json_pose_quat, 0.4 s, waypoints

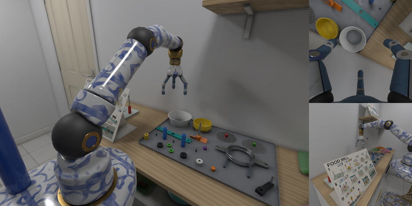R 658 48 240, 4 0 -100, 0 100 0, 121, tips 0 -69 147, 59 34 147, -59 34 147. Base. Camera -91 -336 504, 76 53 -38, 57 -82 0
{"arm": {"position": [0.658, 0.048, 0.240], "rotation": [0.020, -0.002, 1.000, 0.001], "gripper": 0.121, "thumb": [0.000, -0.069, 0.147], "index": [0.059, 0.034, 0.147], "middle": [-0.059, 0.034, 0.147]}, "base": [0.000, 0.000, 0.000]}

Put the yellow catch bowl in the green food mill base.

{"arm": {"position": [0.658, 0.048, 0.241], "rotation": [0.018, -0.001, 1.000, 0.000], "gripper": 0.122, "thumb": [0.000, -0.069, 0.146], "index": [0.059, 0.035, 0.147], "middle": [-0.059, 0.035, 0.147]}, "base": [0.000, -0.075, -0.002]}
